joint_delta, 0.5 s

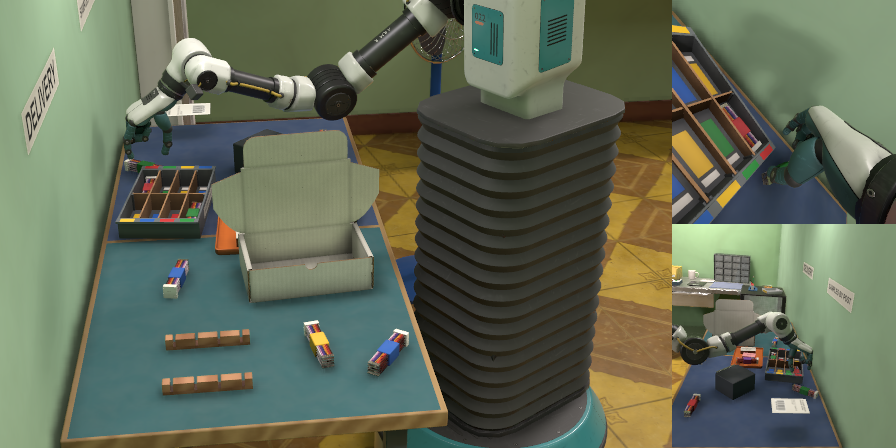R joints 44 22 72 7 -75 6, 628 -453 78, 0 -12 -99, 96 -28 3, 38, tips 15 10 124, 15 83 126, 6 43 74, -10 40 66, -21 39 59. Torso joints 299. Base. Camera 1439 1327 881, -53 -72 -46, -80 60 -1

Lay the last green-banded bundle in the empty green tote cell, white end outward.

R478623479800536112501t500500500i501500500m501500500r500501499l500500499
